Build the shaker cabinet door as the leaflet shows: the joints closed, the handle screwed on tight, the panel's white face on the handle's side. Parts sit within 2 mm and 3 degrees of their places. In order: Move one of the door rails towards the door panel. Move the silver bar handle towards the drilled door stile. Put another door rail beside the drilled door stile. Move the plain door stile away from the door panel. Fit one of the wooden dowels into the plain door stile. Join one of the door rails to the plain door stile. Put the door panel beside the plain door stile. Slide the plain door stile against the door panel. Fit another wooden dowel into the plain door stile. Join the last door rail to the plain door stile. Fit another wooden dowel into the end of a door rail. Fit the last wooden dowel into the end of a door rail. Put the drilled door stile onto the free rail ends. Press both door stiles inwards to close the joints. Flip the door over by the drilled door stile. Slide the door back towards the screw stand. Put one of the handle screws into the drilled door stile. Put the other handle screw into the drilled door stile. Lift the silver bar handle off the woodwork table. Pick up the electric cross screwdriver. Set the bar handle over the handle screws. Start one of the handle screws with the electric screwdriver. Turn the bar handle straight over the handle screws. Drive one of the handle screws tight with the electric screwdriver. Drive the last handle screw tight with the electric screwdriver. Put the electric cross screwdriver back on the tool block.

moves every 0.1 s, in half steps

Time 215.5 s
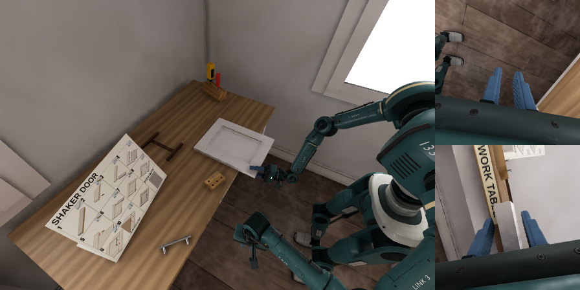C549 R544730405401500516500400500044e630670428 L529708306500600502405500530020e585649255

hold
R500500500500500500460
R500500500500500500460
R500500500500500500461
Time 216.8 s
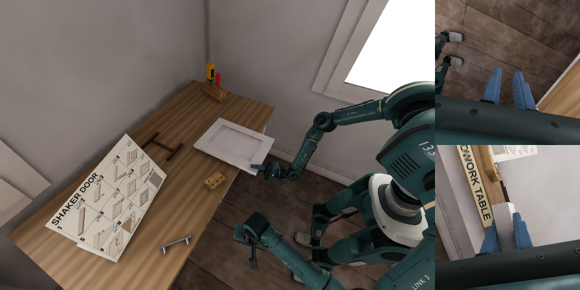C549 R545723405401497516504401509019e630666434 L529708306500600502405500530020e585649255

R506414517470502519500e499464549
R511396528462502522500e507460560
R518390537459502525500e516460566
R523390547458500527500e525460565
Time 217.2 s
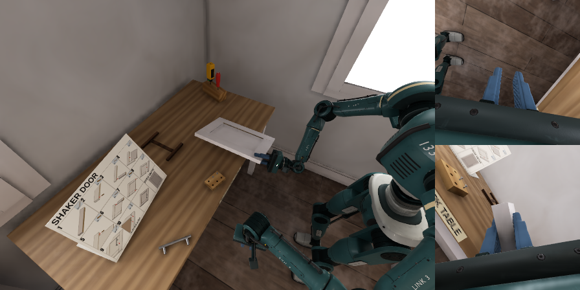C549 R548703410402488518518408534019e631658446 L529708306500600502405500530020e585649255

R528394555458500527500e532462563
R533398561456502526500e539462562
R536408569458502527500e546464560
R540414575458502527500e552464556
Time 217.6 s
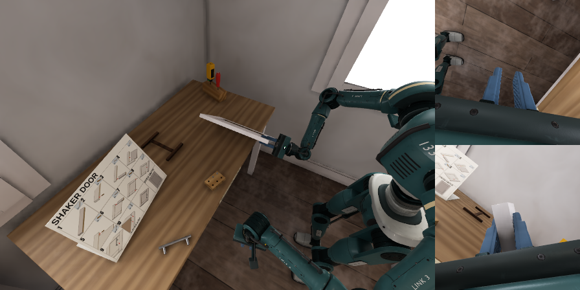C549 R554683422406477524533427560019e639650459 L529708306500600502405500530020e585649255

R545422581459500525500e559464554
R546430588457500524500e563464549
R549442591458500527500e566468542
R552450594458502527500e568470536
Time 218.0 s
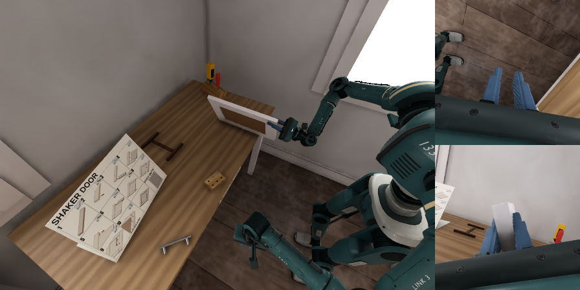C549 R564669440410470532543457579019e653642470 L529708306500600502405500530020e585649255

R554462597459502525500e569470532
R555472599459500525500e569468528
R557482600459500525500
R556490602459500525500
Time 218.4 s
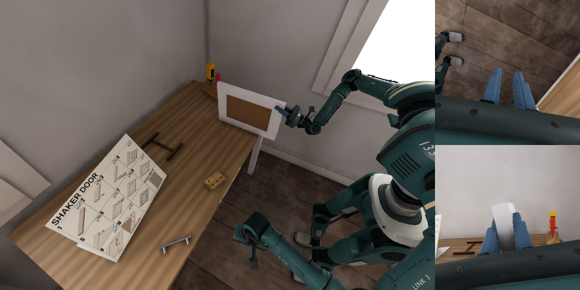C549 R576663461416467543548491587019e668636476 L529708306500600502405500530020e585649255

R556500602459502525500
R556508602459502525500
R557518600457502524500
R557528600456502526500
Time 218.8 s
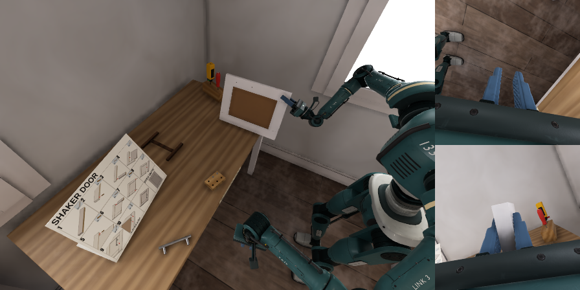C549 R588665483422467554546528584019e680631478 L529708306500600502405500530020e585649255

R552538594457502524500
R549546591457500524500
R548558588457500524500e503504499
R546566581459500525500e494512498
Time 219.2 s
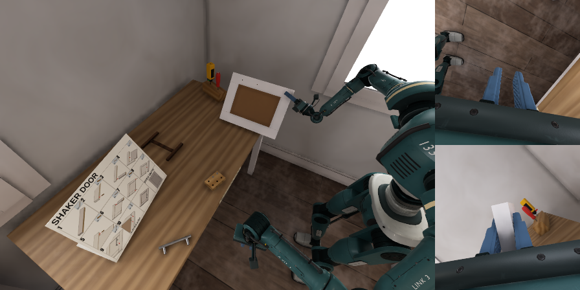C549 R599675502428473563539560570019e684631478 L529708306500600502405500530020e585649255

R542576576457500524500e489522496
R538582570457500524500e483532494
R535590562457500524500e476538491
R531598554457500524500
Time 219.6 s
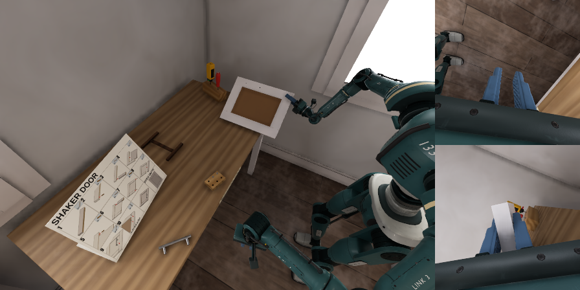C549 R607693518432482571526585547019e681637477 L529708306500600502405500530020e585649255

R526602546459500525500
R520604537459500523500
R515598527464500523500
R513588518467500520500
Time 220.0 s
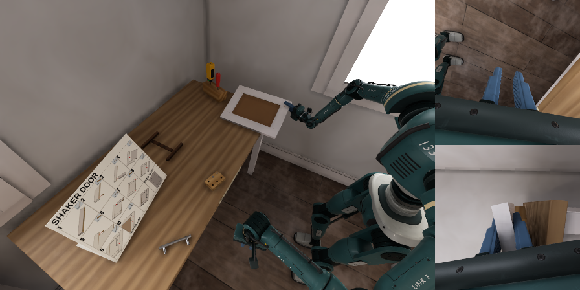C549 R612714526434493575511598518019e675649472 L529708306500600502405500530020e585649255

R507572509475500516500
R504558506480500514500
R503542503486500510500
R502526501492500505500
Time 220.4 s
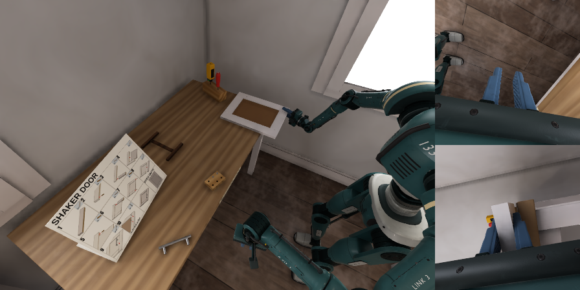C549 R613728528435500576501600501019e671659465 L529708306500600502405500530020e585649255

R502510501497500503500
R503502499
hold
hold
hold
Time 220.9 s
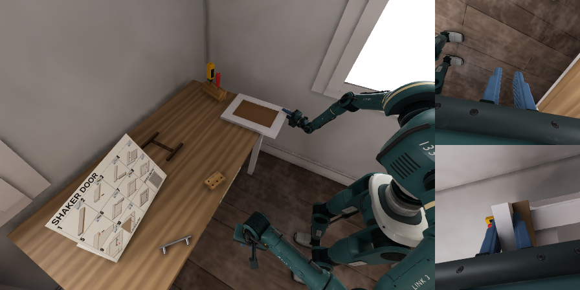C549 R613729528435501576500600499019e671660464 L529708306500600502405500530020e585649255

R500500500502500501526
hold
R501500498
hold
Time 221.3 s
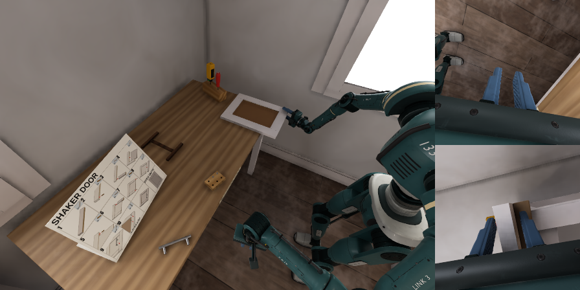C549 R613729528435500576500600500043e671661464 L529708306500600502405500530020e585649255

hold
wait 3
R500500500
hold
R512500485500500500515
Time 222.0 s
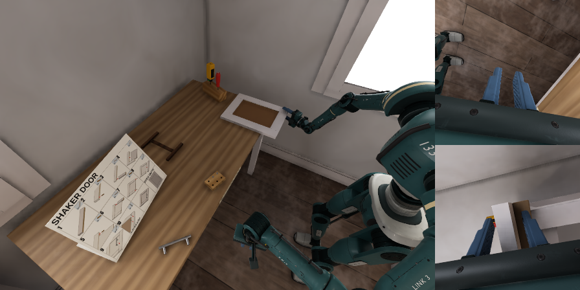C549 R614729528435500576500600500045e671661464 L529708306500600502405500530020e585649255

R534500459
R554500441e534476519
R558496436e530478516
R548476445
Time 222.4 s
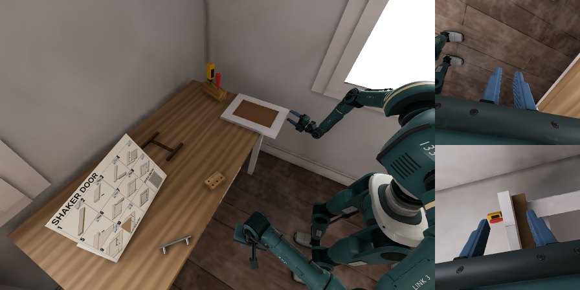C549 R624729516435500576500600500060e677657467 L529708306500600502405500530020e585649255

R530438464
R515406482
R507390494
R501402498
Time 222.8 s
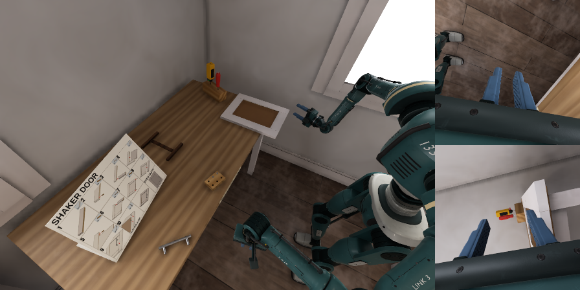C549 R628710512435500576500600500060e686641475 L529708306500600502405500530020e585649255

R497426501
R497456501
R500482500
hold
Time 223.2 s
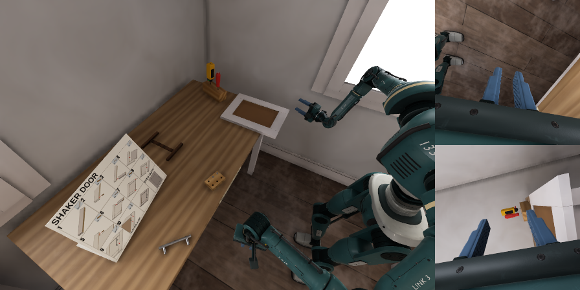C549 R627702512435500576500600500060e691632477 L529708306500600502405500530020e585649255

hold
hold
R474502488494530498525
R450506475484560496500
R434512460472572494500e422550492
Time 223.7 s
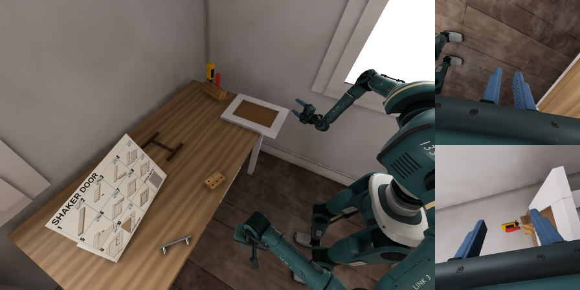C549 R621703509457507590501600493075e686636476 L529708306500600502405500530020e585649255

R441516459467568492500
R438518454456562492500
R440518450449556494500
R436518448441548497500
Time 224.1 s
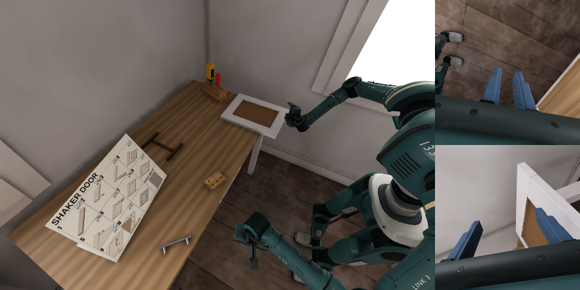C549 R608706499499539592496592461085e669645473 L529708306500600502405500530020e585649255

R435520446434540501500
R435520446430532504500
R436520444429524508500e453496489
R434518443427518511500
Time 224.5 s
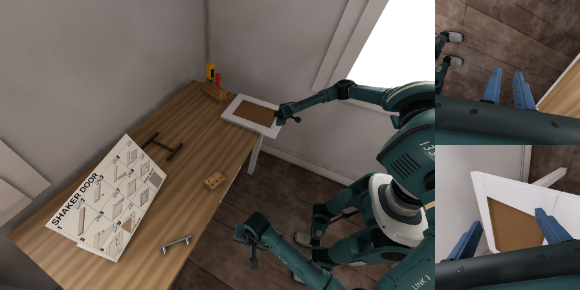C549 R594710488515579560481562424085e657646470 L529708306500600502405500530020e585649255

R432514443426512515500
R432512441425506519500
R434510443428500520500
R450506458444498518500
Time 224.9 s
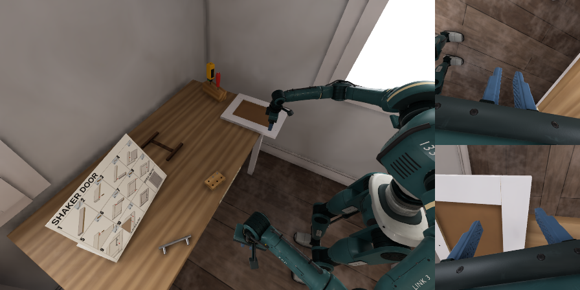C549 R580712476505599512474513404085e652647468 L529708306500600502405500530020e585649255

R466504472463498514500
R483502487482500508500
hold
R501500498
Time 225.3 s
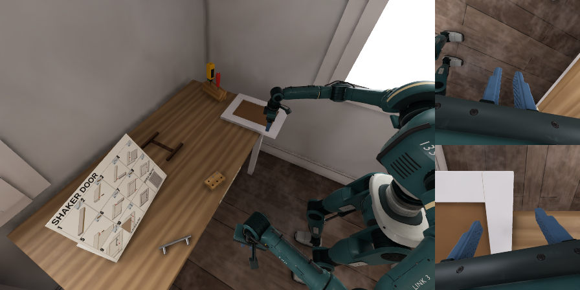C549 R576713473500600500473500404085e651648467 L529708306500600502405500530020e585649255

hold
B501499500
B505496497
B512491492
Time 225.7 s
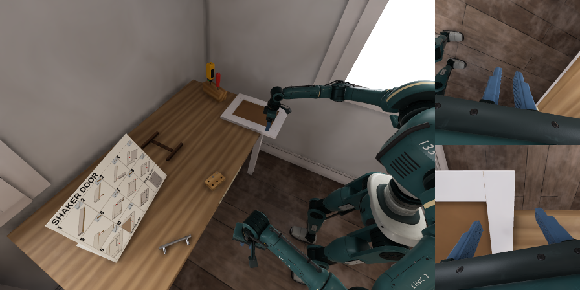C549 R577712475499600501473501404085e651648468 L528708308500600502405500531020e584649256

B520484486
B527477481
B533471476
B538468473
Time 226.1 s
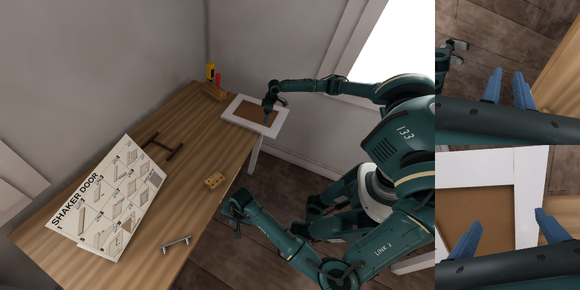C549 R576713494500600501467501406085e650648480 L518708330500600502407500536020e572649272

B542465471
B543463470
B543463469
B541465471
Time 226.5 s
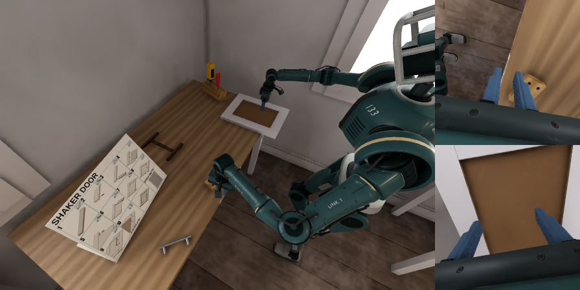C549 R578713523500600500459500409085e650648502 L505708364501600501411500545020e554649302

B537468473
B533472477
B526478481
B519484486
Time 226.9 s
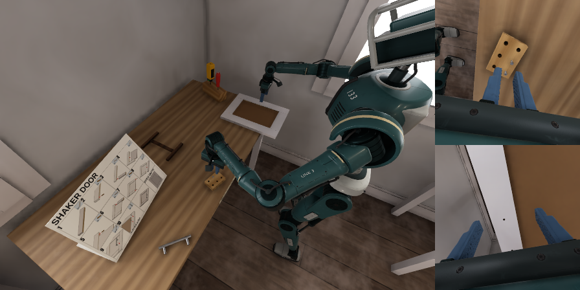C549 R580713543500600500453500412085e651648519 L498708390501600501414500550020e542649326

B511491492
hold
hold
hold
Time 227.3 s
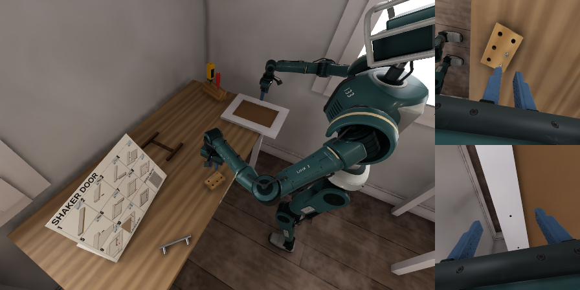C549 R581713545500600501452500412085e652648522 L497708393501600501414500551020e540649331

hold
hold
hold
hold
R498528499
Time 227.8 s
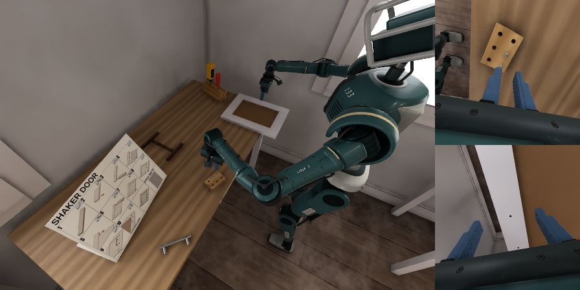C549 R581713545500600501452500412085e652648522 L497708393501600502414500551020e540649331

R498556499500500500486
R498562499
R497546501500500500500
R498534499
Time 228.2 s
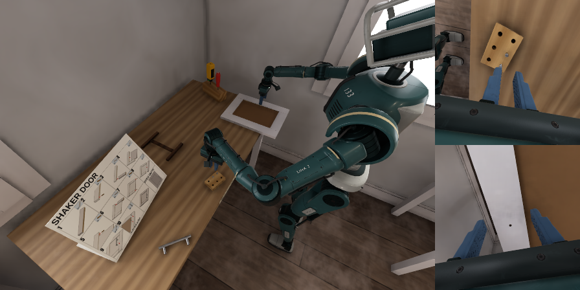C549 R580724545500600500452500412071e649652520 L497708393501600501414500551020e540649331

R501528498
R502518501
R499510502
R500506500
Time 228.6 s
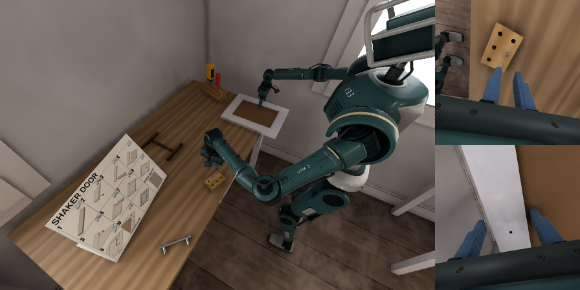C549 R580728545500600500452500412071e648653519 L497708393501600501414500551020e540649331

hold
hold
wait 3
R498498499
hold
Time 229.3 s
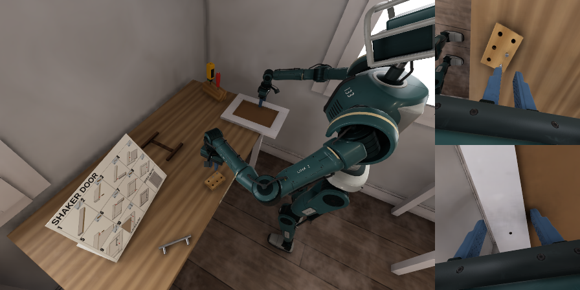C549 R580728545500600500452500412071e648653519 L497708393501600501414500551020e540649331

hold
hold
R500500500500500500460
R500500500500500500460
R500500500500500500460
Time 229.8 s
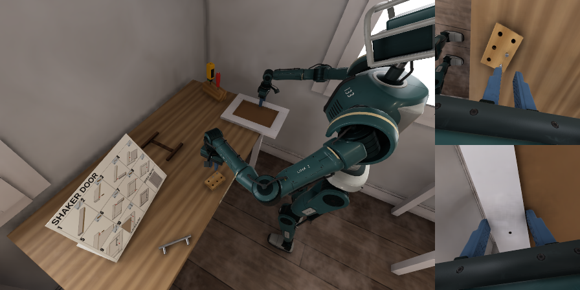C549 R580728545500600500452500412057e648653519 L497708393501600502414500551020e540649331

R500500500500500500460
R500500500500500500490
R500500500500500500490
R500500500500500500490
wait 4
R480500473
R461500449
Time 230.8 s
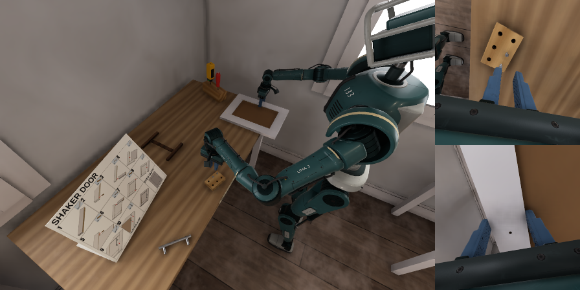C549 R578728542500600500452500412057e647654518 L497708393501600501414500551020e540649331

R446500433
R447502435
R449502436
R451502437
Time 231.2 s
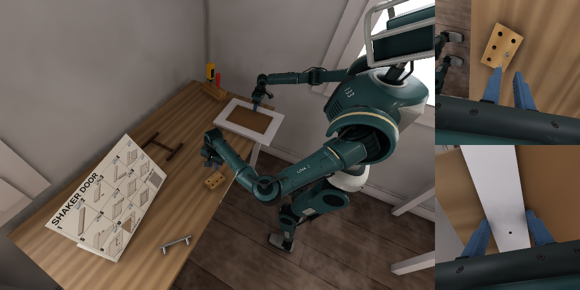C549 R567728529500600500452500412057e640656514 L497708393501600501414500551020e540649331

R451502437
R449502436e457502478
R451502437
R450502439
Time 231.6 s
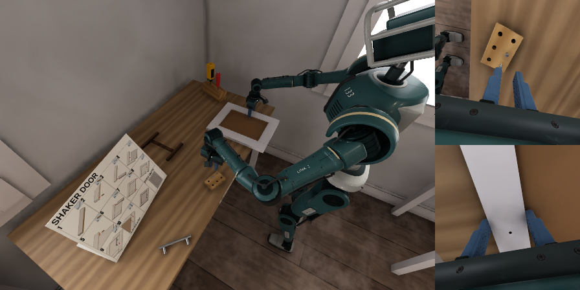C549 R557728516500600500452500412057e631657509 L497708393501600501414500551020e540649331

R450502439
R451502437
R453502438
R457502437499502502500
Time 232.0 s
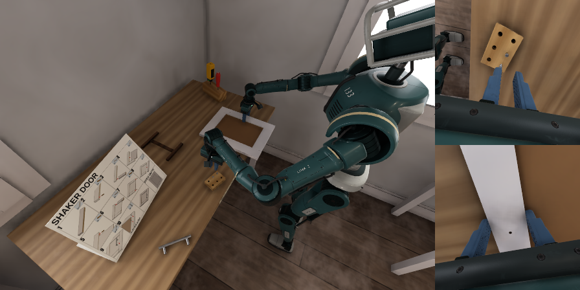C549 R547728503500600500452500412057e621658502 L497708393501600501414500551020e540649331

R477502440499512502500
R504502448499524502500
R529502457499534502500
R543504460499540502500
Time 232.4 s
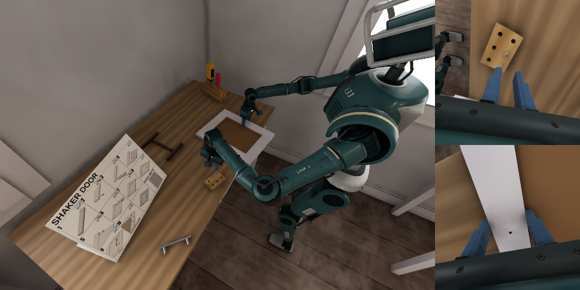C549 R549728492500600501436500423057e621661499 L497708393501600502414500551020e540649331

R547504460500542500500e544524512
R544504457498542499500e538522508
R539504453498542499500e534524500
R536504449498542499500e529526492
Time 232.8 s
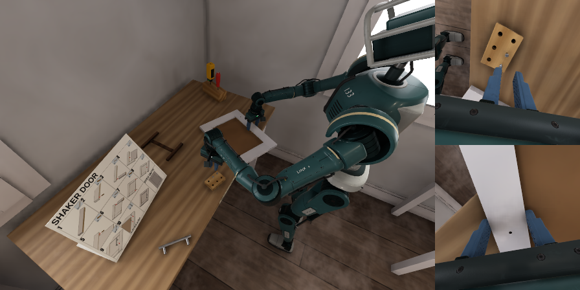C549 R557728482500600501416500446057e629666500 L497708393501600502414500551020e540649331

R533504446498542499500e524526488
R529504445498542499500e519526484
R524504443498542499500e513526477
R518504441497542501500e509524471
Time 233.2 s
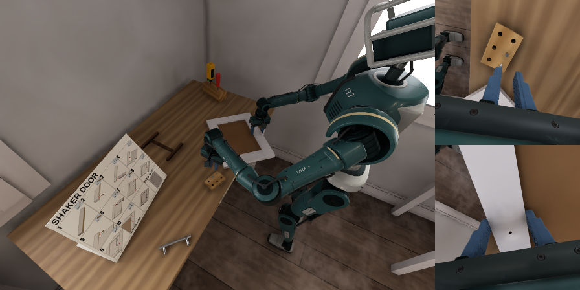C549 R563728471500600501403500475057e633671497 L497708393501600502414500551020e540649331

R512506438497540501500
R509506437497542501500
R503506435497542501500
R498506435497542501500
